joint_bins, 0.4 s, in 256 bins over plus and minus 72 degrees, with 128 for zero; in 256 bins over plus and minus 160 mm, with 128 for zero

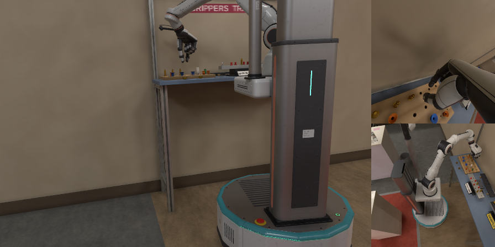R joints -47 36 70 -67 91 72, 625 391 974, 3 -3 -100, 75 -66 4, 8, tips 31 43 177, 30 88 178, 8 57 91, -14 53 83, -30 53 78. Torso joints 456. Base. Camera -1203 552 934, 97 -7 -21, -9 -100 -5

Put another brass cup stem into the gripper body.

125 138 119 128 130 130 14 128 128 128 128 128 128 128 128 128 128 128 128 128 128 128 128 128 128 128
